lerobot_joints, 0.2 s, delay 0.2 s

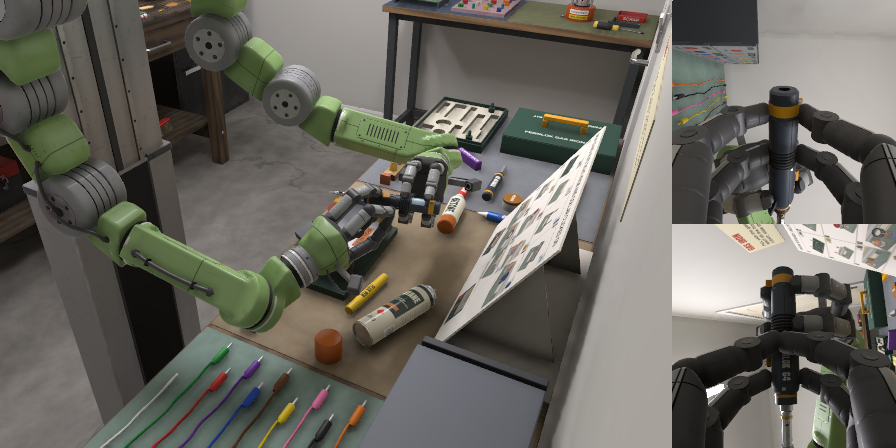R joints -4 -26 40 63 137 -79 104, 477 42 1065, 40 87 29, -9 35 -93, 0, tips 18 -7 139, 18 2 137, -18 17 145, -18 -16 144. L joints 16 -9 51 37 137 -118 119, 521 70 1069, 21 -97 14, -3 14 99, 15, tips 18 15 145, 18 -16 145, -18 -16 145, -18 15 145. Torso joints 809. Base. Camera 791 -670 1551, -41 72 -56, 87 49 1
{"right_j1.pos": -4.1, "right_j2.pos": -25.7, "right_j3.pos": 40.5, "right_j4.pos": 63.4, "right_j5.pos": 136.9, "right_j6.pos": -79.3, "right_j7.pos": 104.3, "right_grip.pos": 0, "right_thumb_x.pos": 18.4, "right_thumb_y.pos": -7.1, "right_thumb_z.pos": 139.0, "right_index_x.pos": 18.4, "right_index_y.pos": 2.5, "right_index_z.pos": 137.0, "right_middle_x.pos": -18.4, "right_middle_y.pos": 17.1, "right_middle_z.pos": 145.1, "right_ring_x.pos": -18.4, "right_ring_y.pos": -16.3, "right_ring_z.pos": 144.2, "left_j1.pos": 16.5, "left_j2.pos": -9.4, "left_j3.pos": 51.3, "left_j4.pos": 37.2, "left_j5.pos": 137.1, "left_j6.pos": -117.9, "left_j7.pos": 119.1, "left_grip.pos": 12, "left_thumb_x.pos": 18.2, "left_thumb_y.pos": 14.8, "left_thumb_z.pos": 145.3, "left_index_x.pos": 18.4, "left_index_y.pos": -16.3, "left_index_z.pos": 144.9, "left_middle_x.pos": -18.4, "left_middle_y.pos": -16.3, "left_middle_z.pos": 145.2, "left_ring_x.pos": -18.4, "left_ring_y.pos": 14.9, "left_ring_z.pos": 145.5, "t1.pos": 808.9, "forward.pos": 0.0, "left.pos": 0.0, "turn_left.pos": 0.0}

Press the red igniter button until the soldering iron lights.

{"right_j1.pos": -3.8, "right_j2.pos": -25.7, "right_j3.pos": 40.5, "right_j4.pos": 63.4, "right_j5.pos": 136.7, "right_j6.pos": -79.8, "right_j7.pos": 104.7, "right_grip.pos": 14, "right_thumb_x.pos": 18.4, "right_thumb_y.pos": -20.5, "right_thumb_z.pos": 144.2, "right_index_x.pos": 18.4, "right_index_y.pos": 19.9, "right_index_z.pos": 144.5, "right_middle_x.pos": -18.4, "right_middle_y.pos": 12.3, "right_middle_z.pos": 143.3, "right_ring_x.pos": -18.4, "right_ring_y.pos": -12.6, "right_ring_z.pos": 143.5, "left_j1.pos": 16.6, "left_j2.pos": -9.1, "left_j3.pos": 51.3, "left_j4.pos": 36.9, "left_j5.pos": 137.1, "left_j6.pos": -118.5, "left_j7.pos": 119.8, "left_grip.pos": 0, "left_thumb_x.pos": 18.4, "left_thumb_y.pos": -20.0, "left_thumb_z.pos": 124.3, "left_index_x.pos": 19.4, "left_index_y.pos": 32.7, "left_index_z.pos": 105.0, "left_middle_x.pos": -17.4, "left_middle_y.pos": 32.6, "left_middle_z.pos": 105.2, "left_ring_x.pos": -17.4, "left_ring_y.pos": -31.8, "left_ring_z.pos": 112.1, "t1.pos": 808.9, "forward.pos": 0.0, "left.pos": 0.1, "turn_left.pos": 0.0}
